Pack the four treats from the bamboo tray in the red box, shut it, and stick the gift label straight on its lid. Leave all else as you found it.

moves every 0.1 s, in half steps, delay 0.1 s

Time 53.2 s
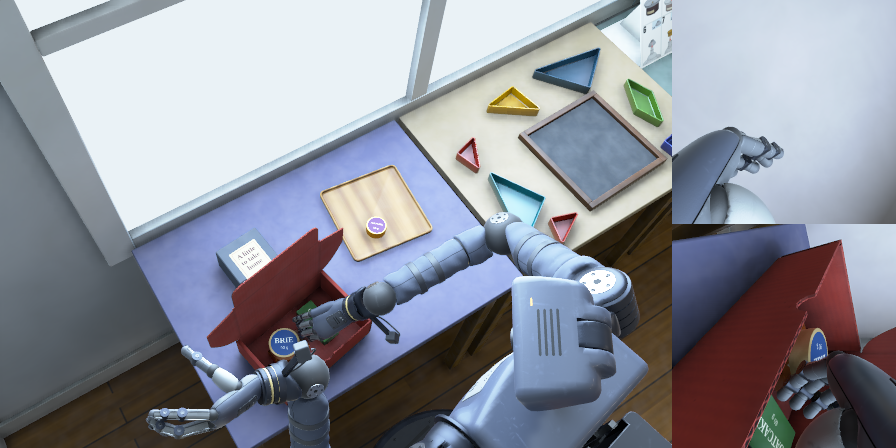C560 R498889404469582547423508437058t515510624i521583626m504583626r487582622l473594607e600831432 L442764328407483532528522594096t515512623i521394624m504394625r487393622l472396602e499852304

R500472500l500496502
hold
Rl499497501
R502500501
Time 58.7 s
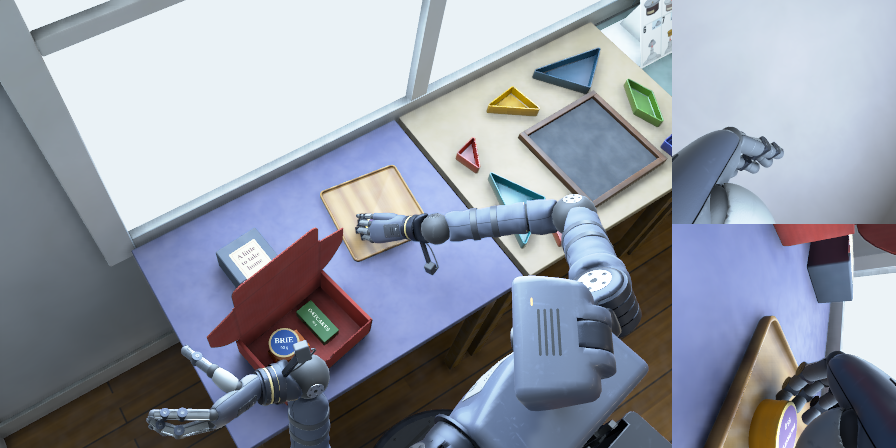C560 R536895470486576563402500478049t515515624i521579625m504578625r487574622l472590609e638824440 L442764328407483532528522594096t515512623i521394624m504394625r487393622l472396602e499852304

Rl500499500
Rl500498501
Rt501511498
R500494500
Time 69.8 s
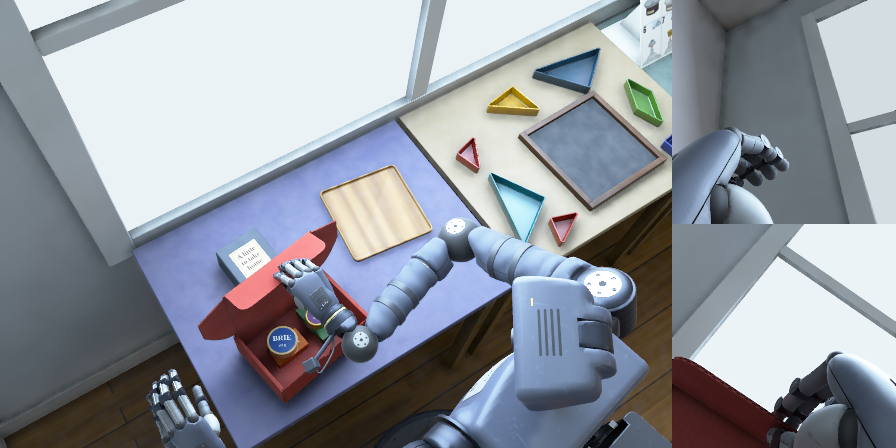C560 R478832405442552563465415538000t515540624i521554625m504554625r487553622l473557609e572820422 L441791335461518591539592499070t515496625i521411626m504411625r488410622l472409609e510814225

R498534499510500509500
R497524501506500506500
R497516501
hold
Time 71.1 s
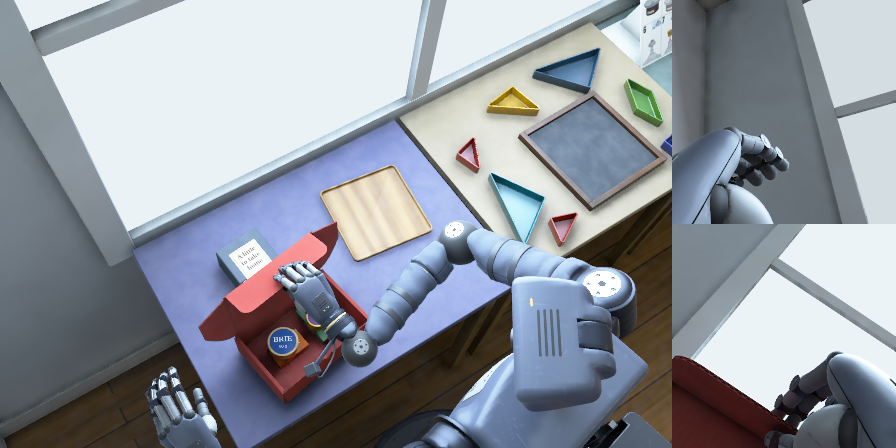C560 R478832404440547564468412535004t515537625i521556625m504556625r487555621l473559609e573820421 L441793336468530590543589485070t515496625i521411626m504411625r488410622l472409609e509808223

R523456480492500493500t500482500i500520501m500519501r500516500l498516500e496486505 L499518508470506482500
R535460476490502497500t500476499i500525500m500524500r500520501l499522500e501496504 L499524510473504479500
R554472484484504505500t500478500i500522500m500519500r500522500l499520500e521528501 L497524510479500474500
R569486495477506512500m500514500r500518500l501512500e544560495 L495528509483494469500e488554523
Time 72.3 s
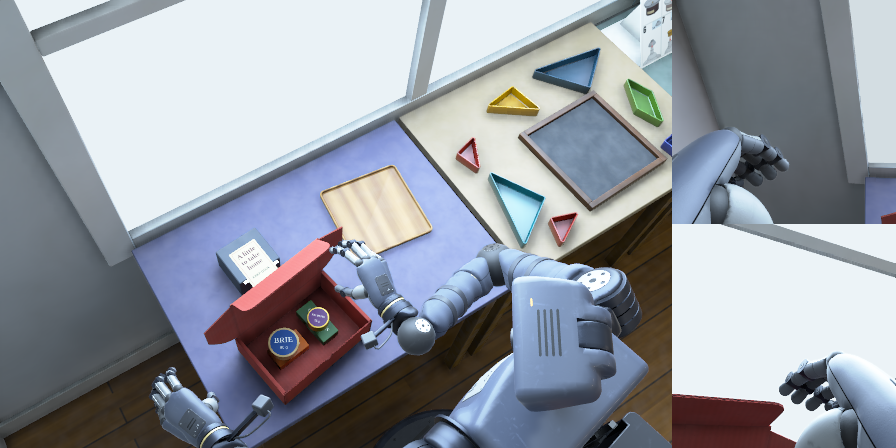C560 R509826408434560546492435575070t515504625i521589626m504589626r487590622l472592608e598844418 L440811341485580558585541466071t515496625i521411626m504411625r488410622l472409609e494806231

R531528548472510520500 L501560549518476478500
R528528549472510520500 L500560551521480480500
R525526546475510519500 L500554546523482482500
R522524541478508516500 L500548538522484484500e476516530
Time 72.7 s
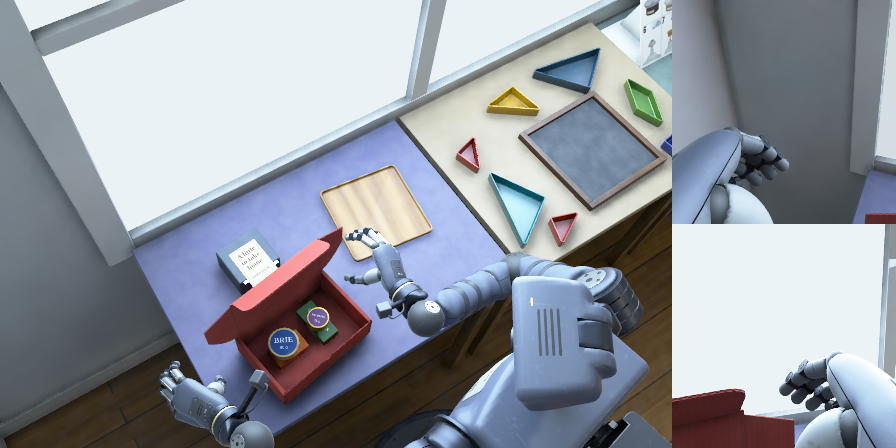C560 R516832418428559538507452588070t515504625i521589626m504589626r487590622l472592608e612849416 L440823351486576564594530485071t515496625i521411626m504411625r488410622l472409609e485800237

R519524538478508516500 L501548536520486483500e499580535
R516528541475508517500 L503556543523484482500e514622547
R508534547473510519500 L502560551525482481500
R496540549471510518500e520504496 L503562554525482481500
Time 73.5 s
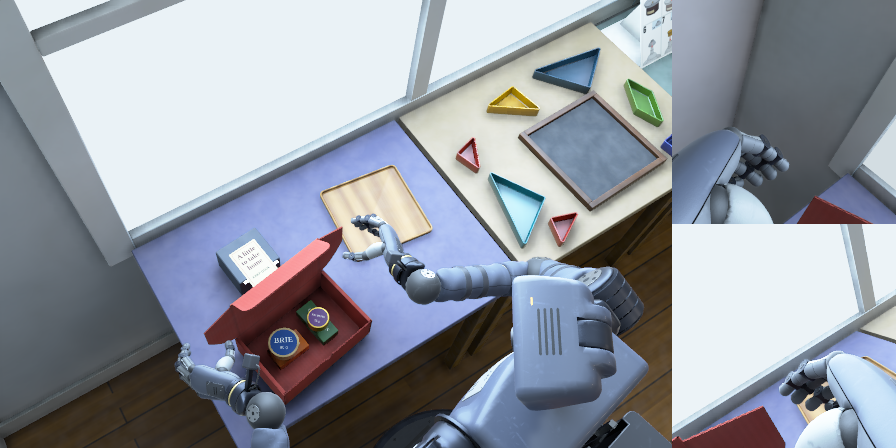C560 R516847437418550526527494596070t515504625i521589626m504589626r487590622l472592608e623851415 L441846372485553583599504516071t515496625i521411626m504411625r488410622l472409609e491837259

R484518516489504507500 L501520517508494494500
R494506504 L502506507
R500502500
hold
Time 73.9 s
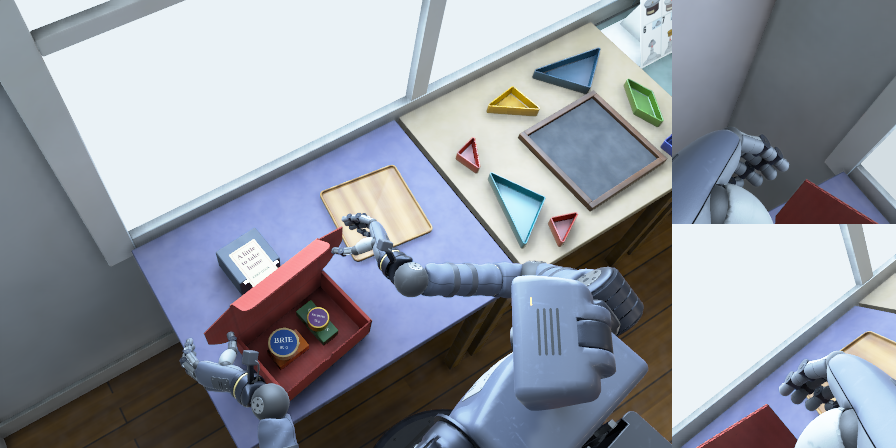C560 R512851441415547525530504595070t515504625i521589626m504589626r487590622l472592608e621852413 L441851376483548586598497521071t515496625i521411626m504411625r488410622l472409609e496844265

L498500499
R498500499 L499500502
R496500499502500501500 L500500506502500501500
R490500497504502501500 L503500516504502501500
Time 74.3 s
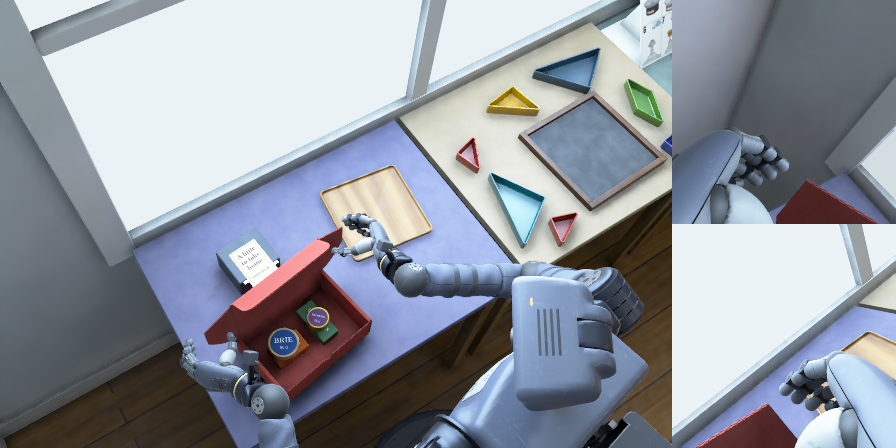C560 R511851441415547525530504595070t515504625i521589626m504589626r487590622l472592608e620852413 L441851376483548586598497521071t515496625i521411626m504411625r488410622l472409609e496844265

R482500492503504503500 L505500525504502501500
R475500488503504503500 L509500530503502503500
R470500482504502501500 L517502533503502503500
R472500476 L526500530
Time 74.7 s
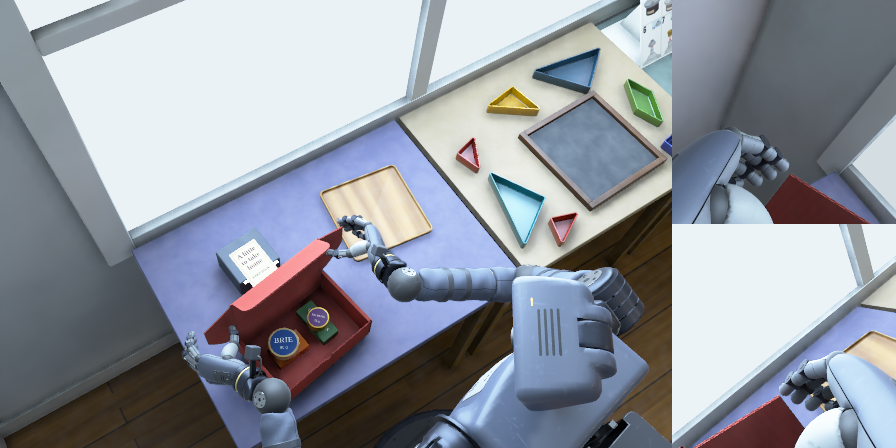C560 R508851439415545528532502595070t515504625i521589626m504589626r487590622l472592608e617853411 L442851381483545588598498520071t515496625i521411626m504411625r488410622l472409609e497846269

R476498471e474502489 L531500521
R485500468 L537498510
R497498463 L537500497e513506494
R506498456i501496500 L541498490
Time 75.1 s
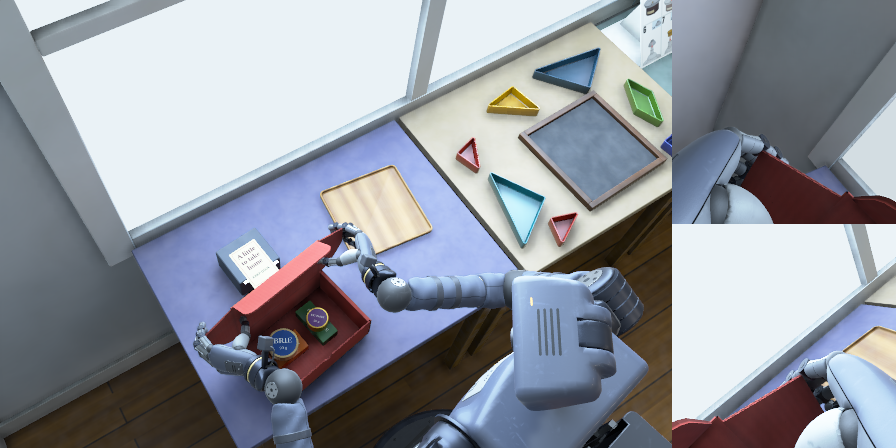C560 R503851434415545529533501594072t515504625i520593625m504589626r487590622l472592608e611854408 L447851385483545588598499520072t515496625i521408625m504411625r488410622l472408608e500850273

R506498449i501493501 L545498490i501506501
R504498451i501490502r501498500 L549498493i501508501l501503501
R504500457i501491501 L545500492i501508501l501503501
R503500459i501493501r500499500e497506484 L542500493i500506501
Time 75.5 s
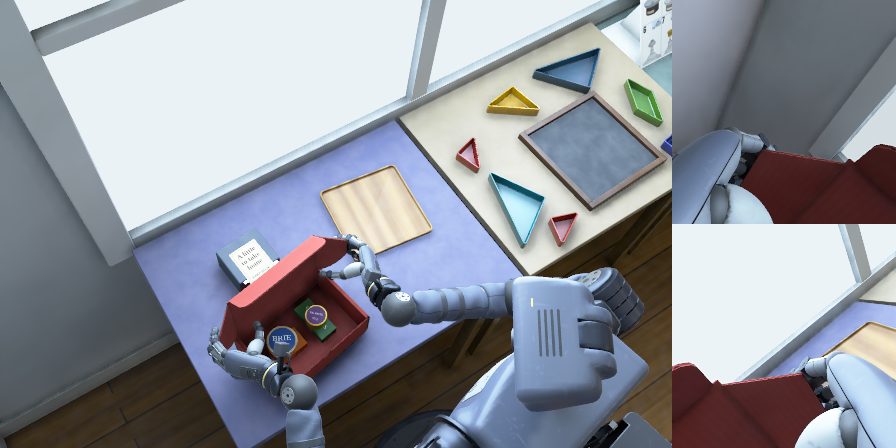C560 R505851425415545529533501595071t515504625i521591625m504589626r488590622l472592608e611857403 L457851382483544588598498520071t515496625i521410625m504411625r488410622l472408608e506852269

R499500458i501495500e492506485 L542500495
R497500459e489506482 L540498500
R490500459e485504480 L540498507i500503500l500499500
R486500466 L537498510m500501500
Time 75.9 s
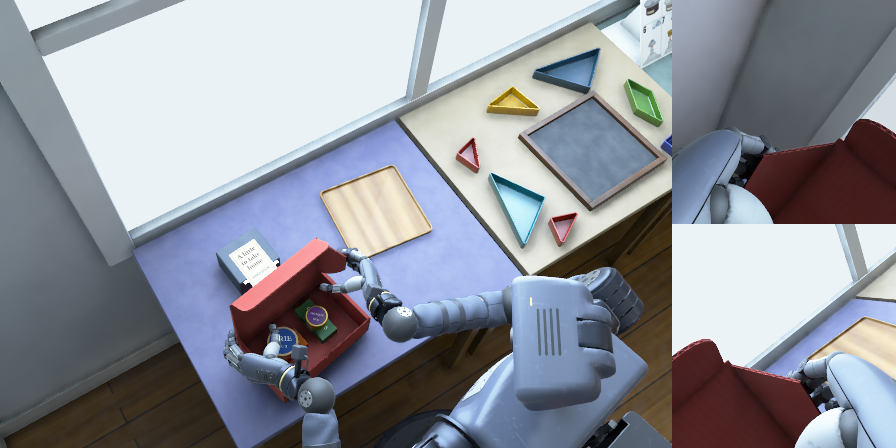C560 R505851416415545529533501594070t515504625i521589625m504590626r487590622l472592608e609858399 L465851381483545588598498520071t515496625i521410626m504410625r488410622l473409609e510854268

R487498477 L526500511
R492498487i500496500 L516500507e502504507
R496500492 Li500505500e497500503
hold
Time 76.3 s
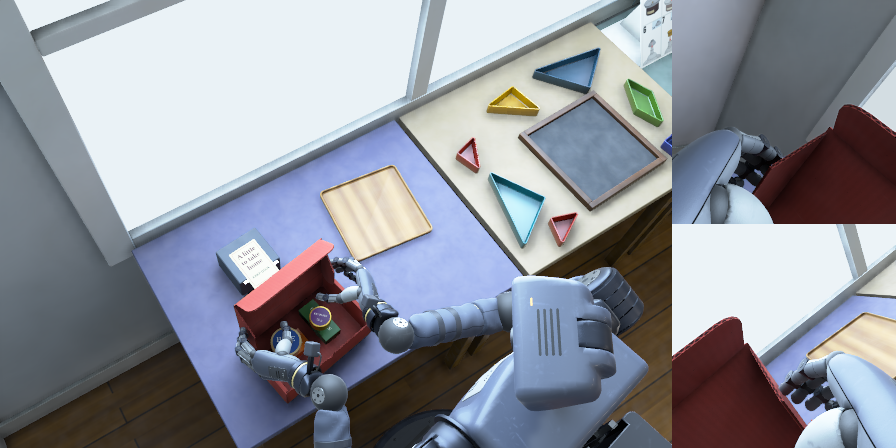C560 R503851412415545529533501594070t515504625i521589625m504590626r487590622l472592608e607858397 L469851383483545588598498520071t515496625i521410625m504411625r488410622l473409609e512855270

Li500505500
hold
R502500501t500505500i500498501m500493500r500495500l500493501 L500500500t500495500i501502500m500505500r500507500l500505501
R508500509t500499500m500500499r500494500l500494501 L493498496t500490500i500501500r500510500l500505501
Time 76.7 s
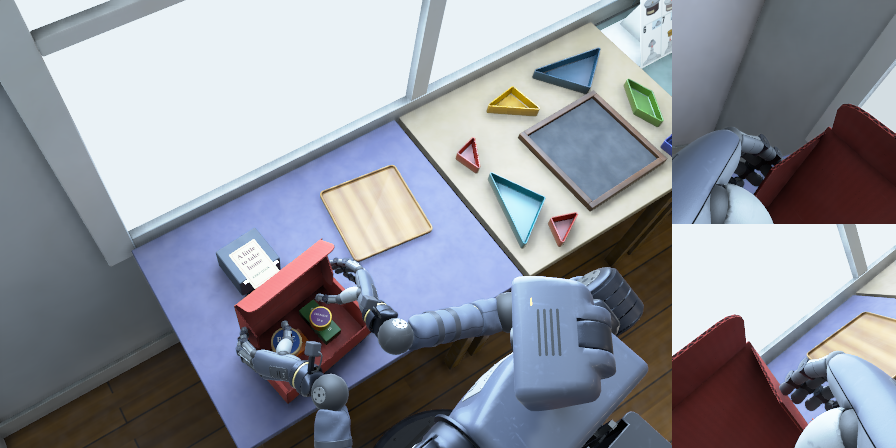C560 R503851412415545529533501594070t515504625i521589625m504590626r487590622l472592608e606858397 L469851383483545588598498520071t515496625i521410625m504411625r488410622l473409609e512855270

R517498518502500501500t500504500i500496500m500500499 L482498490502500501500m500505500r500505500l500503500
R529498533t500504500i500495500m500502500 L474498483t500500499i500503501m500501500r500502500l499500499
R539494542502494501500t500505500i500495500m500499500r500499500l500499500e551494538 L468496477499504502500t501490499i500510500m500504499l499498498e471474465
R546490540501484496500t500505500i500495500m500497500r500498500l500498500e567486553 L464490467495514503500t502473495i500518499m500508498l499498498e449448443
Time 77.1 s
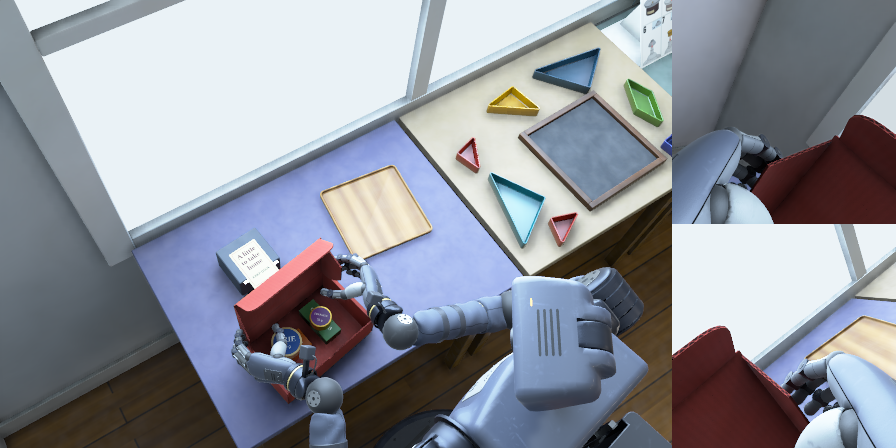C560 R508851417415544529532500595064t515509625i521586626m504588625r487584622l472586609e614858401 L465850380483544588598498519060t515488624i521412626m504415626r487417622l474418611e509852265

R548484535501476492500t500506500i500495500m500496500r500496500l500497500e573478560 L466484464493524502500t504454485i500528495m500516497r500506499l499501498e433424430
R544482527499470489500t500507499i500494499m500495500l500497500e572470563 L470480463489532503500t499507501i500501500m500503501r500503500e425406427
R535482522500466487500t500502500i500497500m500495501 L475482469487534502500i500491501e424392435
R529484522501466485500t500499500i500499500m500499500 L476484475487534502500
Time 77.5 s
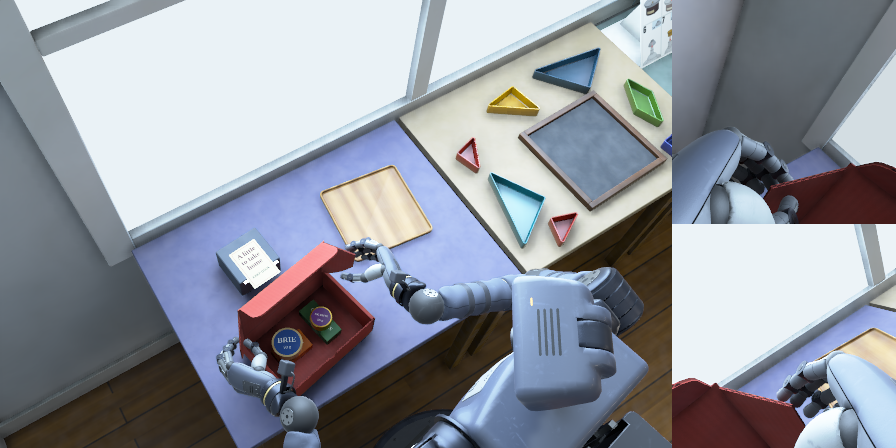C560 R516848423414549515517499599053t515515625i521581625m504584625r487581622l472583609e625854411 L459848373496548587600501504011t517456617i521434623m504426624r488421621l473418609e497839254

R524488525501466485500t500498500m500497500 L476488482485536501500i500495500
R517492525501466485500 L475492486485536501500m500499500
R515492526501466485500 L474494489485534501500
R511494525499464485500 L473496493485534501500
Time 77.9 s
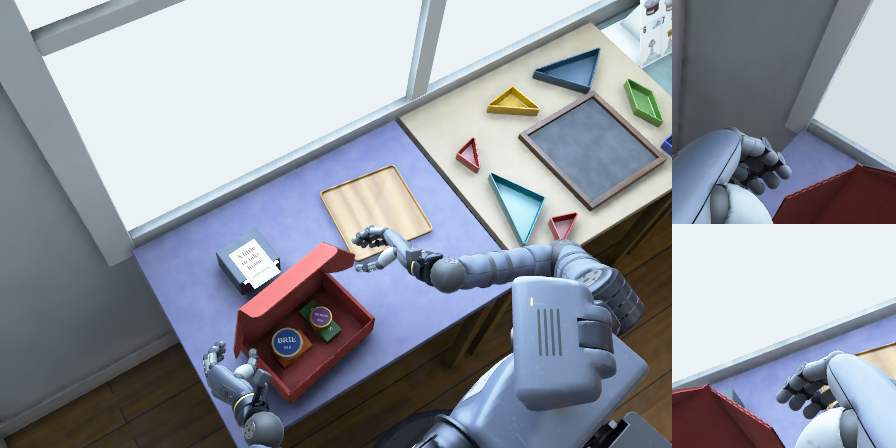C560 R521846427418558494491498600051t515514624i521580625m504580625r487580622l472582609e637843424 L455846369518557580597501477050t515485625i521420625m504421626r488420622l472418609e483813246

R508496526498466487500 L473496493487532502500
R505498523500470487500 L474496496489528501500
R501500521499472489500e513446536 L477498499489526501500
R498502520500470487500e507446536 L477500505487530500500
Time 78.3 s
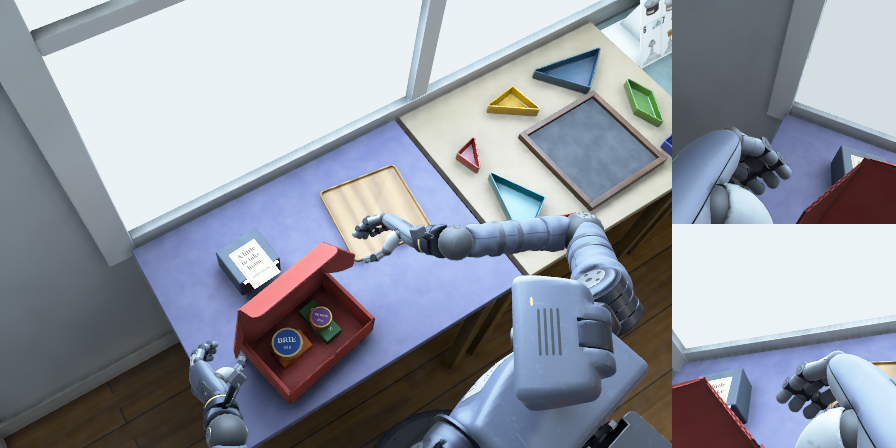C560 R523845431429565475467500594051t515514624i521580625m504580625r487580622l472582609e644831434 L450845367535565568589499455051t515486625i521420625m504421626r488420622l472418609e475797248

R494502523500468487500e500448534 L477504512487534502500
R489504526499468485500 L480504517487536502500
R485506527499466485500 L479504518487536502500e481534551
R483506526501466485500 L481504521487536502500
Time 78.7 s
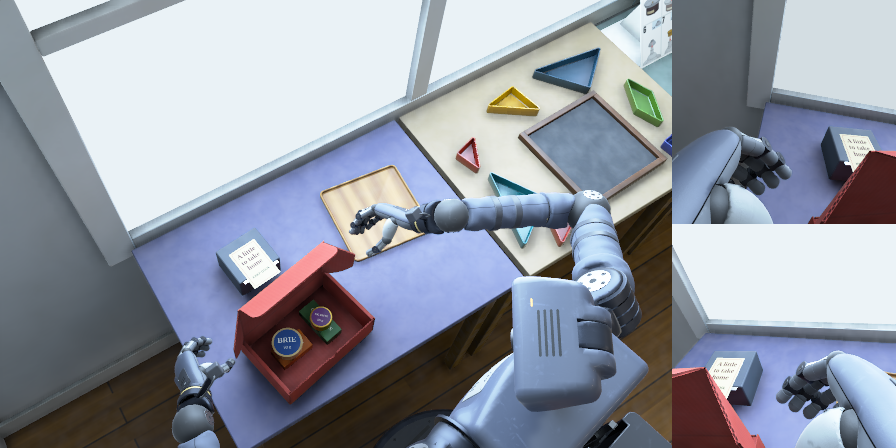C560 R523846436443572460446505584051t515514624i521580625m504580625r487580622l472582609e644820441 L445846368548571552577495436051t515486625i521420625m504421626r488420622l472418609e472801254

R480506523500466487500 L484506524487536502500
R474508517499466485500 L486508529487534502500
R468508513499464485500 L489508534487534502500
R461506510501464485500 L495508541484534503500
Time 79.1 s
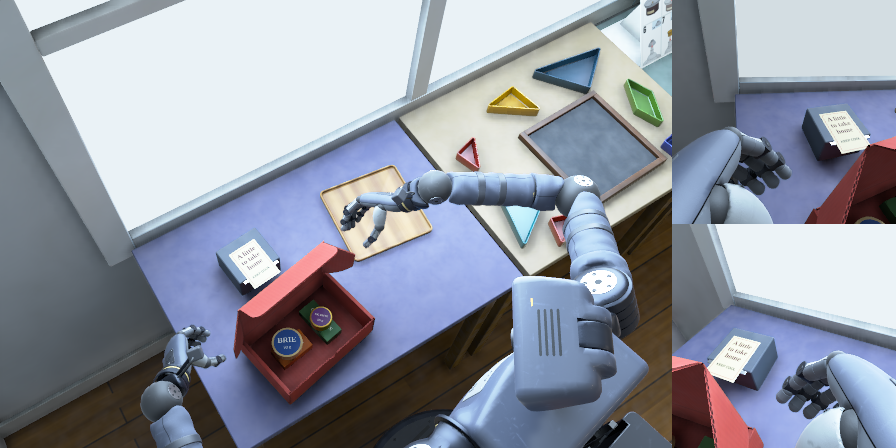C560 R518848440466577446426513566051t515514624i521580625m504580625r487580622l472582609e632813446 L442848374559576528555487417051t515486625i521420625m504421626r488420622l472418609e466810274

R454508504500466487500 L502508547484534503500
R453508495500470487500 L510508547487532502500
R456506488501474490500 L519506544489526501500
R464502476502482494500 L529504533493516502500
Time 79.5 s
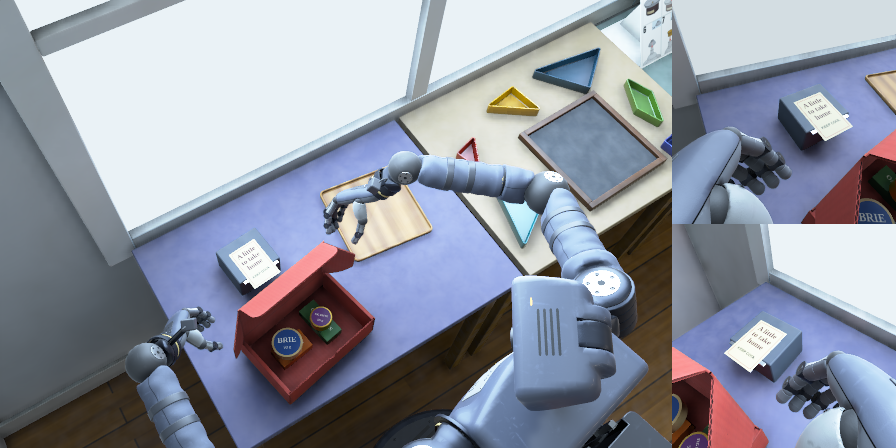C560 R510849441485579440415521548051t515514624i521580625m504580625r487580622l472582609e618812447 L442849382562578507536480409051t515486625i521420625m504421626r488420622l472418609e464811290

R474500464 L537500521
R482500458 L542498512
R485498455e490498499 L544498508
R484500459 L545500510502500501500
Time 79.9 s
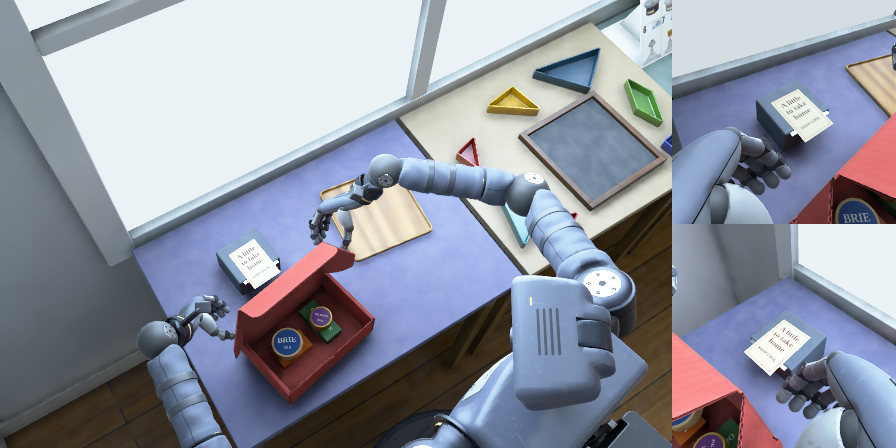C560 R504850434492579440412523541051t515514624i521580625m504580625r487580622l472582609e610812445 L449850387562579500529477407051t515486625i521420625m504421626r488420622l472418609e464811295

R483502461503500503500 L544502512504500501500
R496504461511500510500t501501500 L540504498511500510500t502499500
R516508459522500518500 L538508479522498518500t503498500
R530514459526502523500 L538514466528498524500e513500409
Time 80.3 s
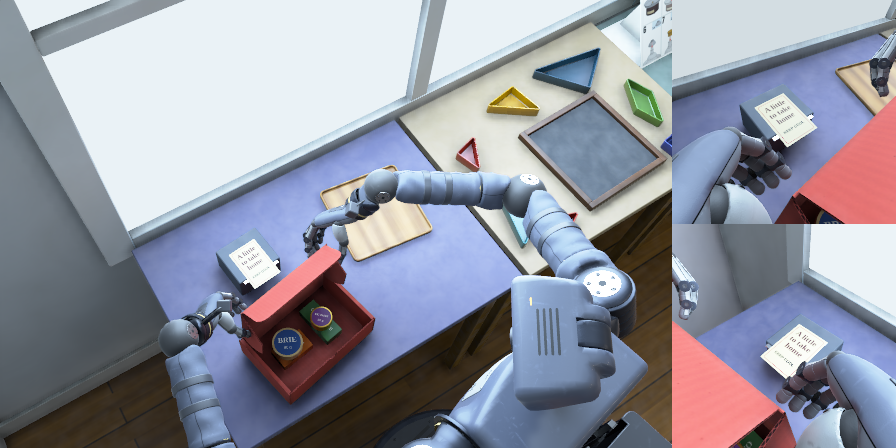C560 R501850426490581443411518542052t514513624i521580625m504580625r487580622l472582609e609813445 L458850388559581503530481406053t513488625i521420625m504421626r488420622l472418609e465813290

R534518461527500526500t502502500 L537518464528500524500t504497500
R533524464527500526500 L532524466528500524500t504497500
R528528467527500526500 L531528468530500524500t504497500
R525530468528500524500t503502500 L529532469530500524500
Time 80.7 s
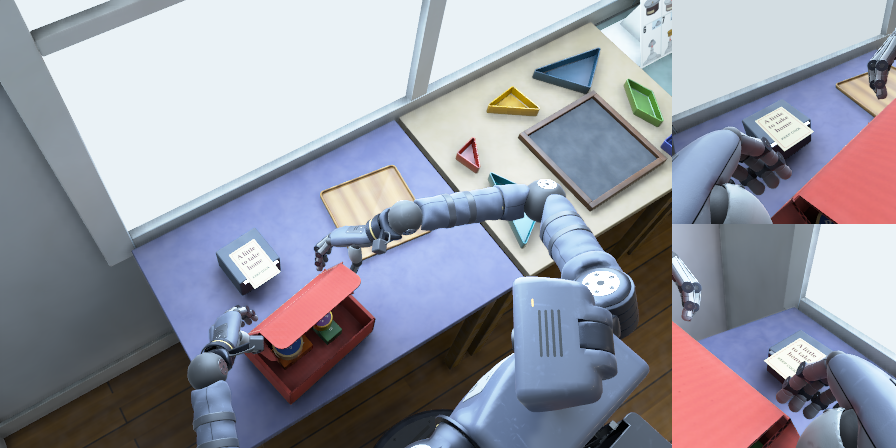C560 R508854419474588460410493543051t514514624i521580625m504580625r487580622l472582609e621818444 L465854381544588520531506405052t514487624i521420625m504421626r488420622l472418609e468813271

R524532470528500524500 L528534471528500524500
R523536474525500525500 L525536475528500524500t502497500
R520538477526500523500t503501501e543554459 L522538478528500524500
R516530484522502518500e533544464 L516532484522498518500
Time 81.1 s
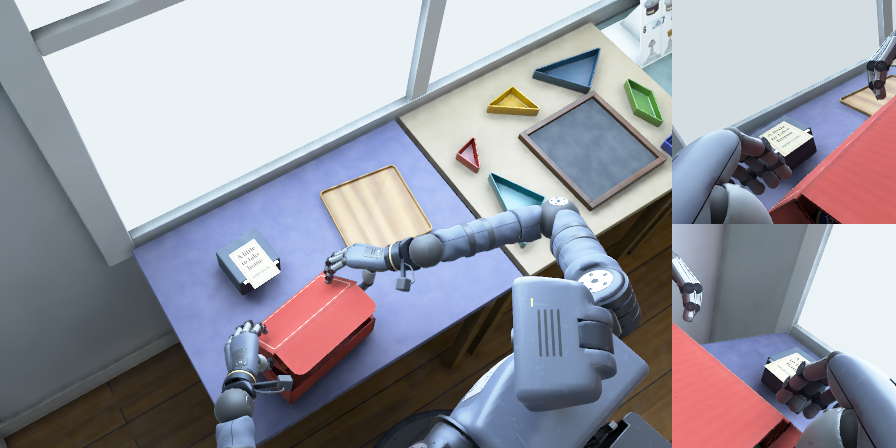C560 R512860413458588478413469539050t514515624i521580625m504580625r487580622l472582609e631828438 L470860376528588538527531409051t515486624i521420625m504421626r488420622l472418609e473811258

R510522489513502513500 L509522490515498511500
R504514495506500506500t503500500 L504514495508500507500
hold
hold
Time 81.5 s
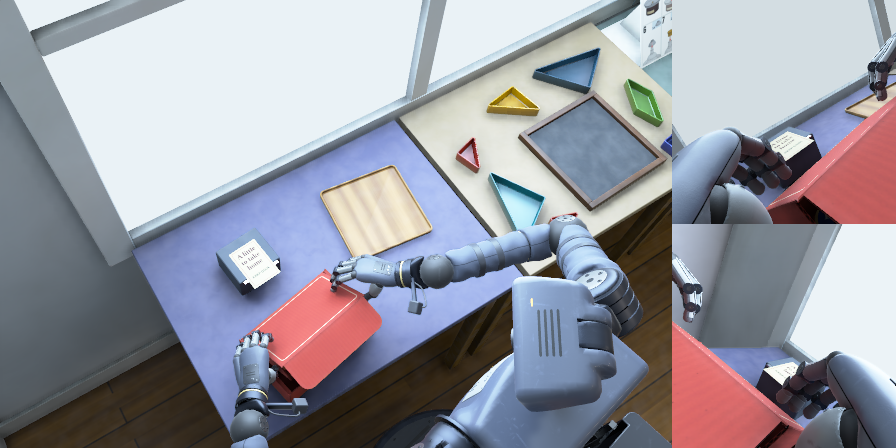C560 R515865410450585488417456535049t514515625i521580625m504580625r487580622l472582609e636835432 L472864374519585549524544413050t515485624i521420625m504421626r488420622l472418609e476812254

Rt503500500 Lt502499500
Lt502501500i500499500m500498500r500498500l500498500
R501500503500500500500t503499500 L497502497500498500500t502505500i500495500m500495499r500495500l500495500
R506498506500498500500 L496500492t502506500m500495499
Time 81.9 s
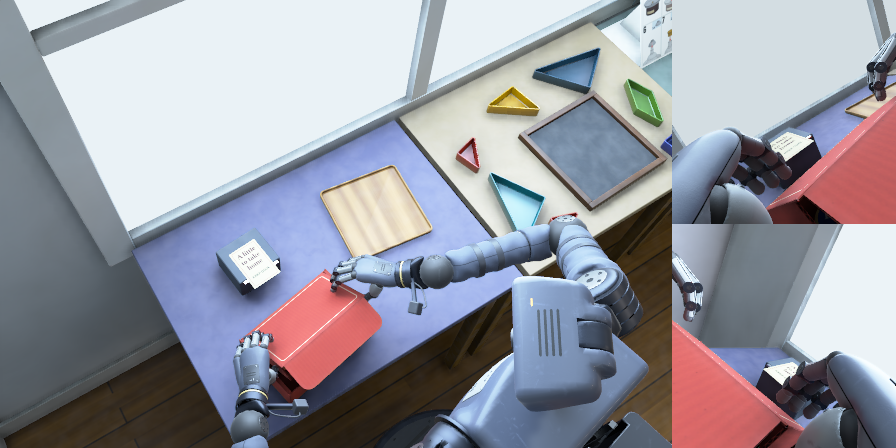C560 R515865410450586488417456535050t515515624i521580625m504580625r487580622l472582609e636835432 L472864373519585549524544414051t515486624i521420625m504420625r487419622l472417609e476812254

R510492516497498497500 L488492492496496494500t502506500m500497500
R510486528492496493500 L477482493489494490500t502505500
R502474540485498487500 L464472501482496486500t500503500
R491466547477500480500i500499500 L456462513477498480500t498500500
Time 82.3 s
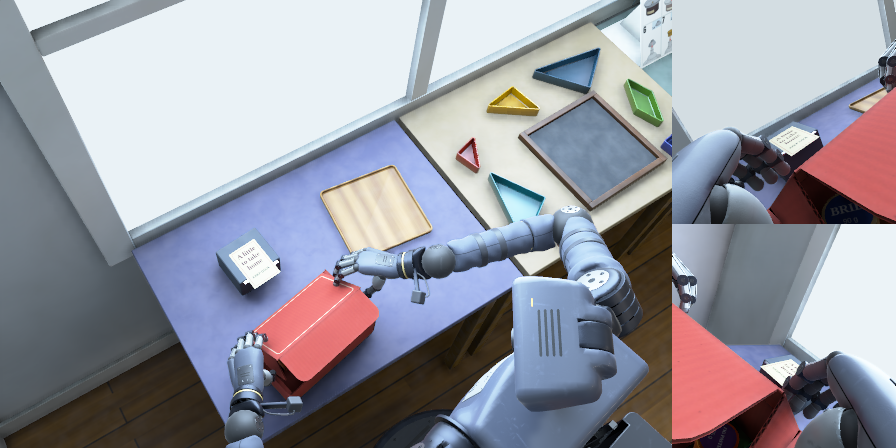C560 R517863415453587483415461534051t517514624i521580625m504580625r487580622l472582609e637830436 L469862372522587544528538412062t517492624i521416625m504416625r487415622l472413609e475809253

R485470552474498477500t498500500 L457446515476498477500
R485482554471496478500 L467432512478494478500t499498500
R489506553470494484500 L485422508480490483500
R491532554472492489500 L506420508483486486500
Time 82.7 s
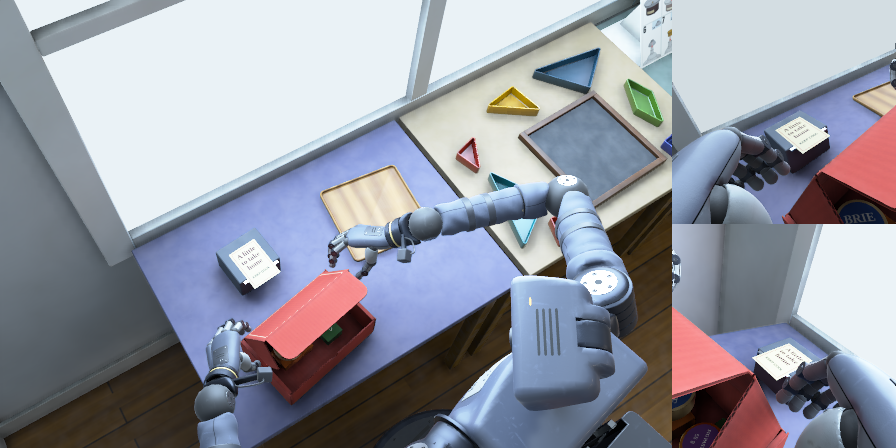C560 R514858425468588465409482538051t516514624i521579625m504580625r487580622l472582609e632814446 L461850374535588531536517408061t515491624i521416625m504416625r487415622l472413609e471807259

R490550556471492493500e472514495 L523424512487484489500
R485558558468490494500e466558476 L544432525485482487500
R484566548470490494500e456568469 L563444539486480485500
R476564522478492497500 L576462550487480487500
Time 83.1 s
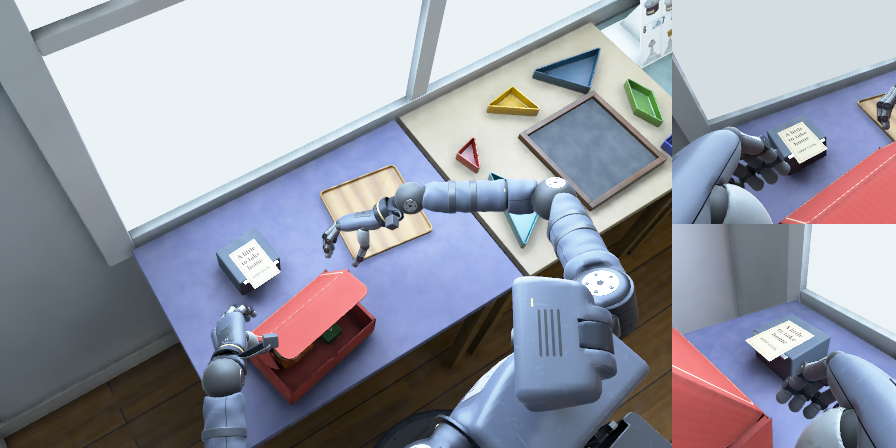C560 R512869436476580445406495534051t516514624i521579625m504580625r487580622l472582609e625816445 L469834378540588525548503412061t515491624i521416625m504416625r487415622l472413609e468803263

R470560496486494498500 L581478554489480488500
R470550477 L586492553491482489500e488526582
R474538470498500499500 L586500553492484491500e491524585
R480526477 L582506552492486493500
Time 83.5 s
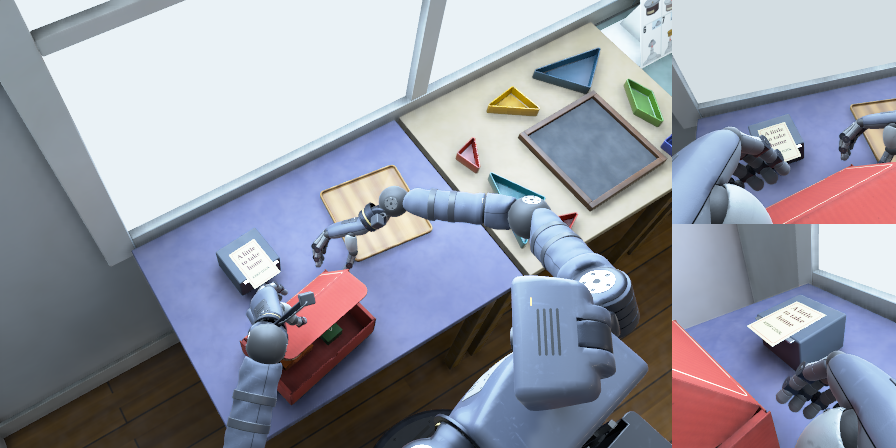C560 R505881434479574436405500531051t516514624i521579625m504580625r487580622l472582609e613827438 L488830390544586524561491421061t515491624i521416625m504416625r487415622l472413609e464809283

R488514486 L578510551494488494500
R496506494 L571512546496490494500
L561510539496492494500
L542508526
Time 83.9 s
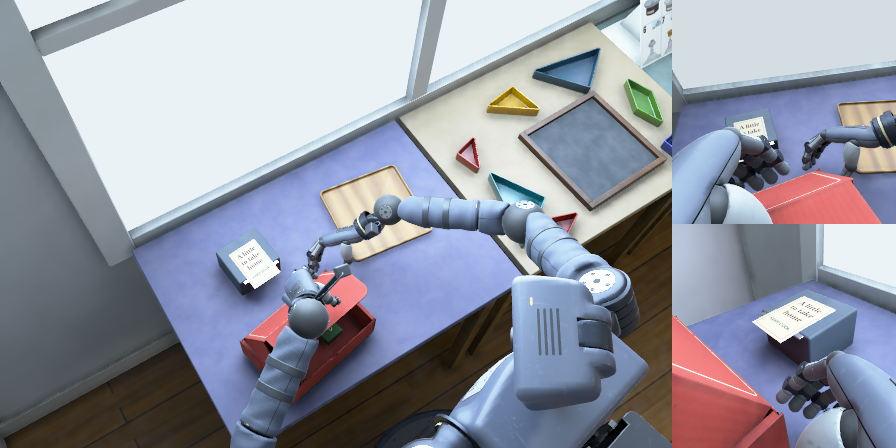C560 R503883432479574436405500531051t516514624i521579625m504580625r487580622l472582609e611828437 L502832400546586524566486426061t515491624i521416625m504416625r487415622l472413609e465814297

L524506516499498497500
L510502508
hold
hold
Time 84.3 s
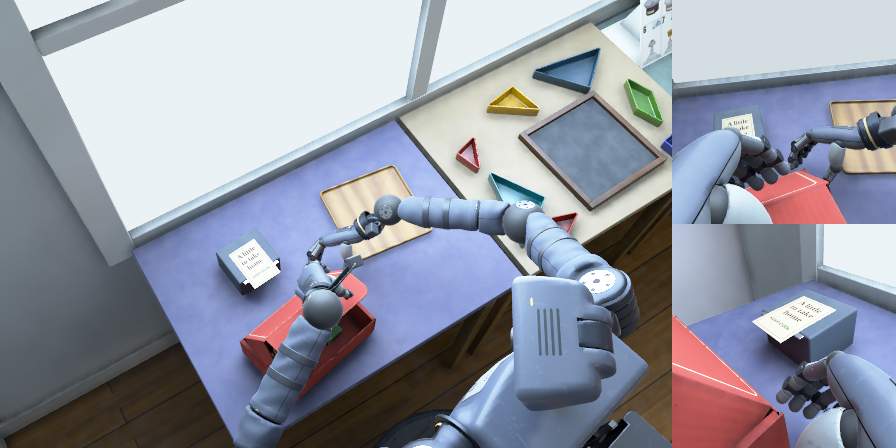C560 R503883432479574436405500531051t516514624i521579625m504580625r487580622l472582609e611828437 L507833403547585524567484427061t515491624i521416625m504416625r487415622l472413609e467816304

R504502495 L501504496
R507502492 L504510495498498499500
R508504490 L507518492
R508502490 L510526489
L511532487508500509500
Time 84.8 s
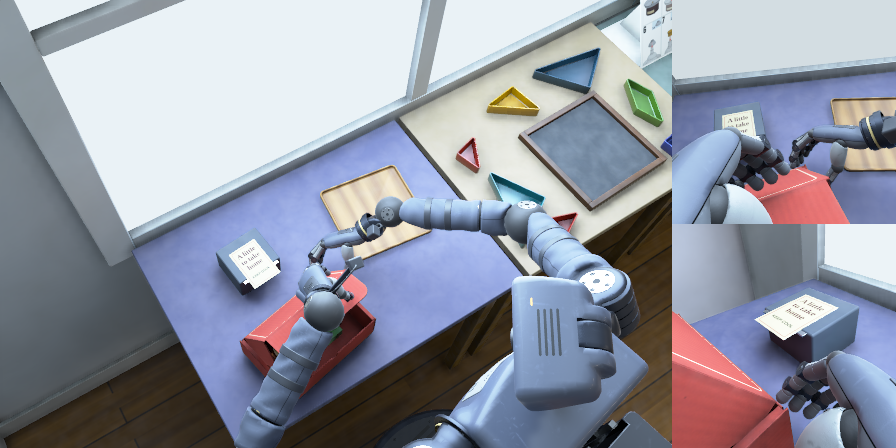C560 R505884430479574436405500531051t516514624i521579626m504580625r487580622l472582609e613828437 L508836402546585524567483428061t515491624i521416625m504416625r487415622l472413609e468818303

L510536489517500518500
L508536490524500523500t499500500
L506534494527500526500
R500500500 L506534494529500526500
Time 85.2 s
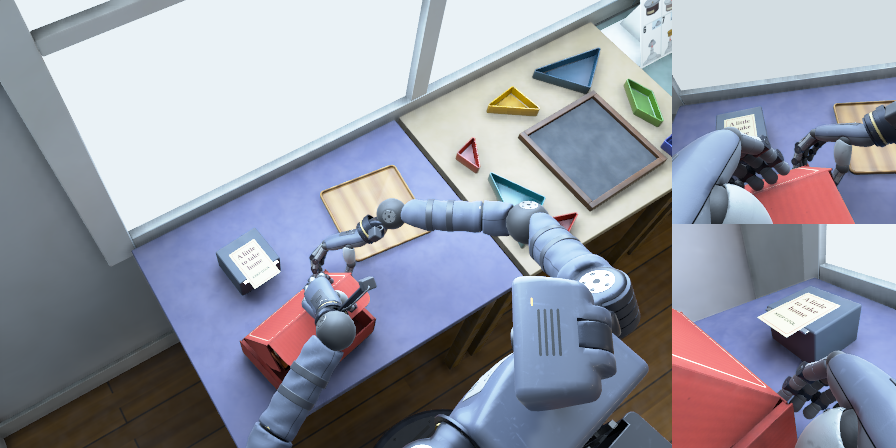C560 R505884430479574436405500531051t516514624i521579625m504580625r487580622l472582609e613828437 L509843400537587533568498427062t516492624i521416625m504416625r488415622l472413609e470823297

L504538495526500523500e521530461
L497540501515500513500t498497500
L491540510503500503500
L486540517495498496500t498496501
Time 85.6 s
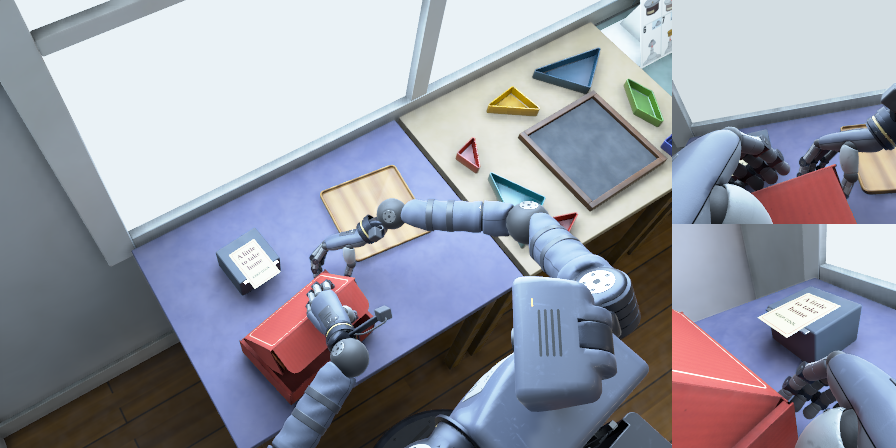C560 R505884430479574437405500531051t516514624i521579626m504580625r487580622l472582609e613828437 L510850399524585547567521428063t516493624i521416625m504416625r487415622l472413609e473829290

L487540515494498494500
L497544503503500503500t498494500
L508548490514500515500t499496500i500501500l500503500
Ri500498500 L514548483520500521500t500492500i500504500m500502500r500501500l500506500
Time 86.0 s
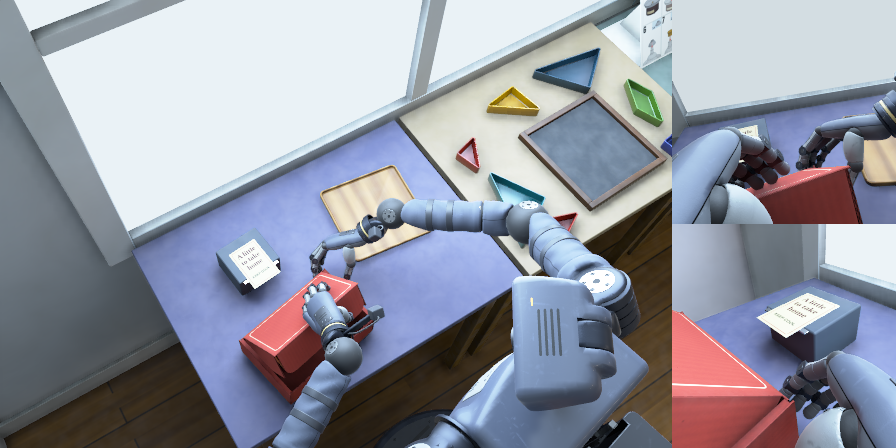C560 R505884430479574436405500531051t516514624i521581626m504580625r487580622l472582609e613828437 L509859401524585548567521428063t515494625i521416625m504416625r488414621l472413609e477833287

L514546483522500522500e539538458
Ri500497500 L511546485523498520500i500504500l500501500e540534461
L509544486520498517500l500502500e539532464
Ri500496499 L507534492513500511500e531524475
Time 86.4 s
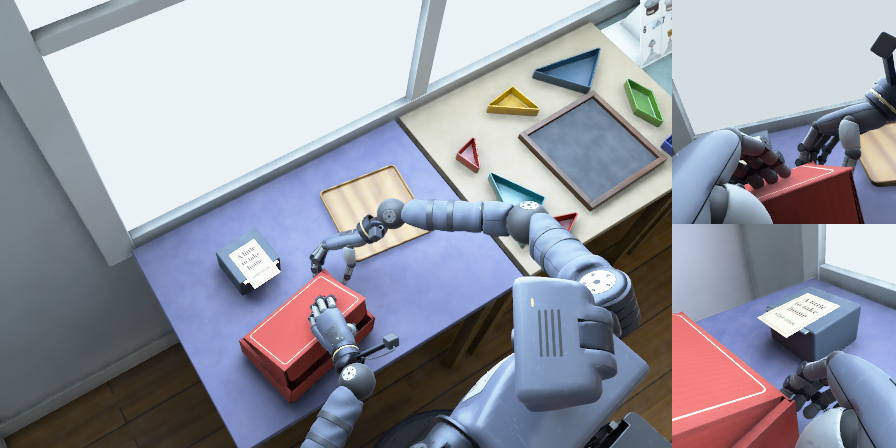C560 R505884430479574437405500531052t516514624i521581626m504580625r487580622l472582609e613828438 L511866398512579560562541433061t516494625i521419625m504416625r488415621l473417609e483839281

L504524495506500506500t500491500i500501500m500503500
Lr499501500
Ri501496500 L497508501501498498500
L497506501
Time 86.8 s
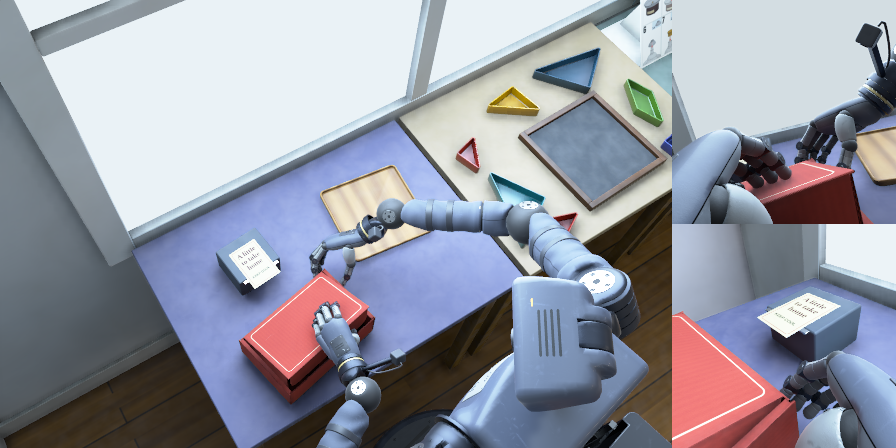C560 R505884430479574437405500531051t516514624i521580625m504580625r487580622l472582609e613828438 L512871397507576565559550436061t516493625i521421625m504415625r488414621l473417609e488842277

Ri501495500 Lt500493500
Ri500495500 Lt500495500m500502500
L497502501495498496500t500498500m500501500r500501500l500501500
Ri500495500 L497500501489496494500t500501500i500499500m500499500r500499500l500499500
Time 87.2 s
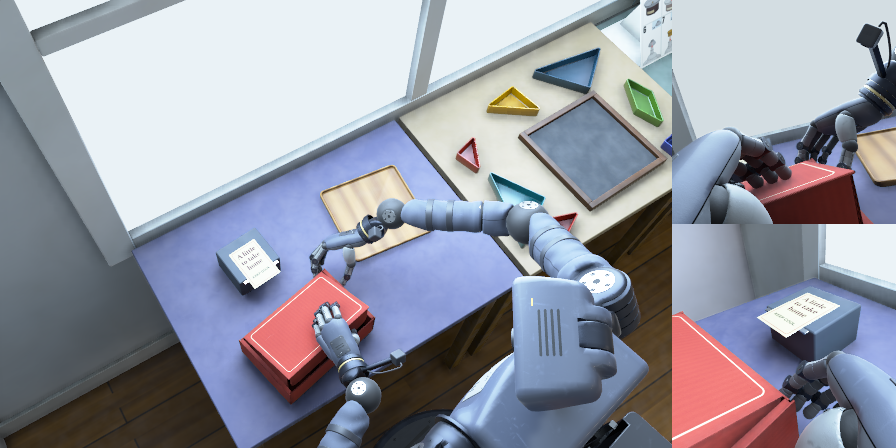C560 R505884430479574437405500531051t516514624i521580625m504580625r487580622l472582609e613828438 L512871397507575566559550437061t515494625i521421625m504416625r488414621l473417608e488843277

Ri500495500 L499498502480496491500t500501500i500497500m500498500r500498500l500498500
L501496503473494487500t500501500i500496500m500496500r500496500
L502494501469494486500t500501500i500495500m500496500r500496500l500496500
Ri500495500 L504492499466494487500t500507500i500486500m499491500r499492500l500490498
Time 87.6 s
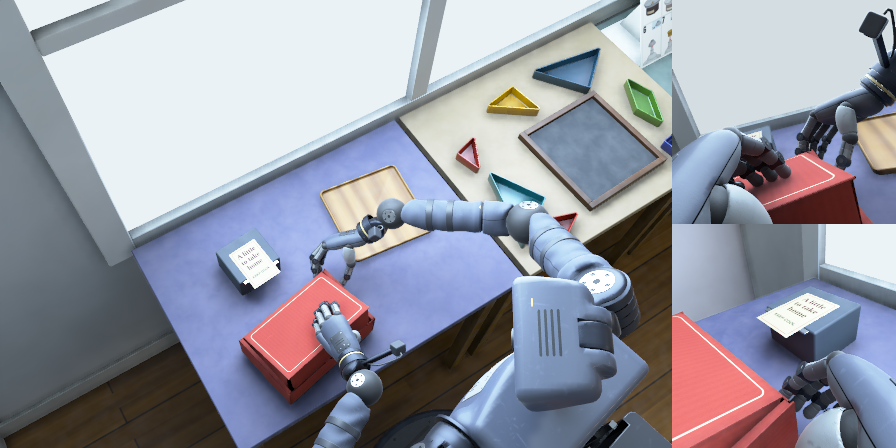C560 R505884430479574437405500531051t516514624i521579626m504580625r487580622l472582609e613828438 L512870397509582556563539433068t515498624i521418625m505413625r489411621l473415608e486841281

L504492499465496486500t500505500m499491500r498492501e476484553
L504492501465498486500t500502500m499493500r498493501l500495499e478482556
Ri500498499 L504496501465498486500m500499500r498496501e485484554
Ri500499499 L506502500466498487500m500502500
